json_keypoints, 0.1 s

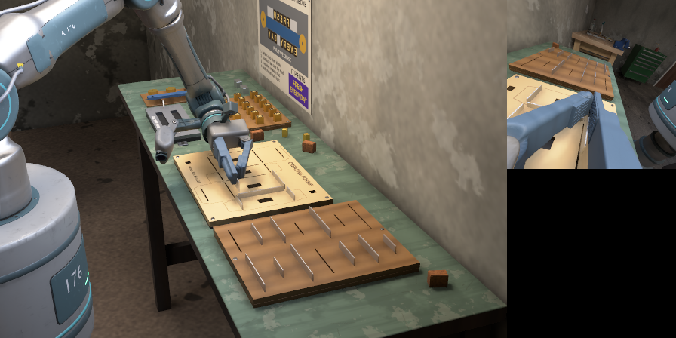R 386 342 53, 38 -86 -33, -91 -41 3, 1. Base. Camera 586 -912 651, -12 90 -42, 99 11 -3
{"arm": {"points": [340.0, 445.6, 92.2, 395.0, 346.1, 52.3, 376.2, 337.6, 53.0]}, "base": [0.0, 0.0, 0.000]}

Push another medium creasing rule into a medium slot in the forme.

{"arm": {"points": [324.7, 465.6, 85.0, 379.3, 366.3, 44.3, 361.1, 358.0, 45.0]}}
